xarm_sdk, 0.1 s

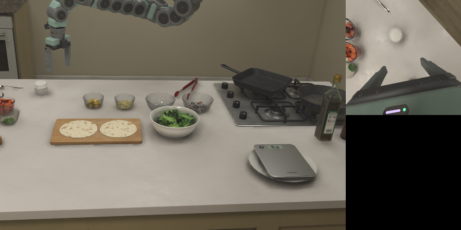R 408 571 163, 4 2 -100, 20 -98 -1, 110. Base. Camera -1131 1653 831, 55 -71 -44, -77 -64 6
arm.set_servo_cartesian([408.5, 571.2, 162.6, -179.3, -2.6, 11.4])
arm.set_gripper_position(850)
base.move(0.0, 0.0, 0.0)

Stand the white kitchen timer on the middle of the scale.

arm.set_servo_cartesian([451.0, 585.6, 151.5, -178.7, -6.1, 20.9])
base.move(-0.1, -0.1, 0.0)
